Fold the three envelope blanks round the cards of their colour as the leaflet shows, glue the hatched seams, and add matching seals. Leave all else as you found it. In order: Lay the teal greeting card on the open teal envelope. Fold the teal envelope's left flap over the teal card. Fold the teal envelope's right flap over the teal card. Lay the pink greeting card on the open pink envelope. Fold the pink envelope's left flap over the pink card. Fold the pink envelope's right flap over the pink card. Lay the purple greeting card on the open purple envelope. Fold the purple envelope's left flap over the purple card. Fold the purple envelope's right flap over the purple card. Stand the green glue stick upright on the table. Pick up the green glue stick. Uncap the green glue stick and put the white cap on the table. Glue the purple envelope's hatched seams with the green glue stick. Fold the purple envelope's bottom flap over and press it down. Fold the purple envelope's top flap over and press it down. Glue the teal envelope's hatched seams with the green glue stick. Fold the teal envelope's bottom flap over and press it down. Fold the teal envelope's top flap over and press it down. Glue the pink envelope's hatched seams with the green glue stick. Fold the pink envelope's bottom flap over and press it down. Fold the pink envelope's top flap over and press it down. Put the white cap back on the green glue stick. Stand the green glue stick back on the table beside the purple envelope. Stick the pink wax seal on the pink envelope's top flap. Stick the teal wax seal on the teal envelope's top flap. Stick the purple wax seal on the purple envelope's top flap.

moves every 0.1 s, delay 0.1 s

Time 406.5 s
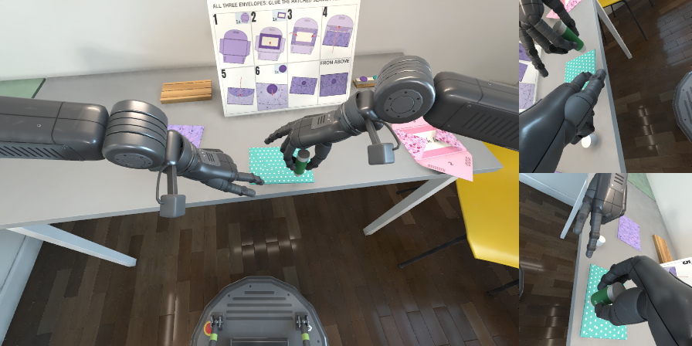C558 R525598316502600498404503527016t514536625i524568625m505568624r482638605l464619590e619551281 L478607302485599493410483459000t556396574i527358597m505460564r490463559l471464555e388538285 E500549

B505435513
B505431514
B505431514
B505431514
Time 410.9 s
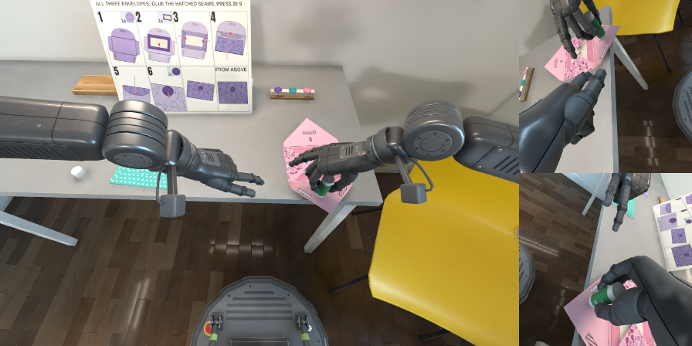C558 R541609308503600498404503528016t514536625i524568625m505568624r482638605l464619590e629556263 L478607302484599493410483459000t556396574i527358597m505460564r490463559l471464555e387538284 E500549

R525505502
R508510500
R500507500
hold
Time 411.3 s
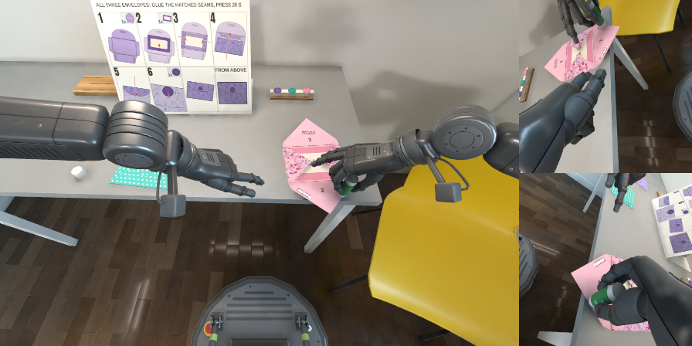C558 R553612309502600497404503528016t514536625i524568625m505568624r482638605l464619590e633555255 L477607302484599493410483459000t556396574i527358597m505460564r490463559l471464555e387538285 E500549

R503499503
R506499507
R508499509
R508499509
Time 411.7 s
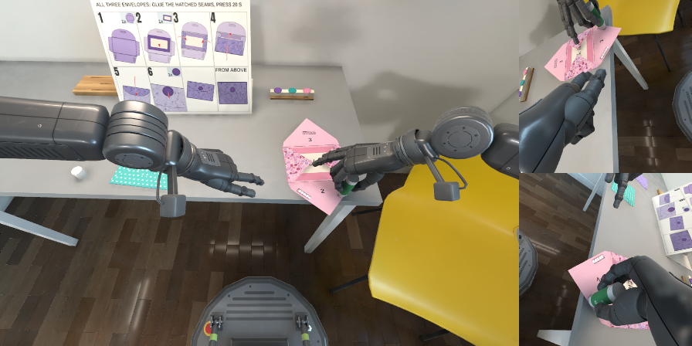C558 R554613311503600497404503528016t514536625i524568625m505568624r482638605l464619590e633555255 L477607302484599493410483459000t556396574i527358597m505460564r490463559l471464555e387538285 E500549

R508500509
R507500508
R504499504
R501498501
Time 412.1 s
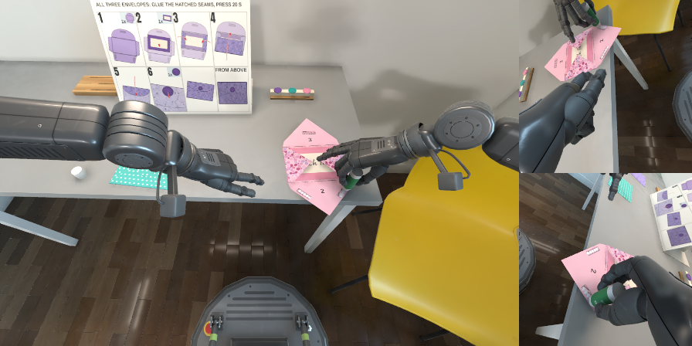C558 R558613315503600497404503528016t514536625i524568625m505568624r482638605l464619590e632555256 L477607302484599493410483459000t556396574i527358597m505460564r490463559l471464555e387538285 E500549

R500493499
R498488502
R489487516
R480489531
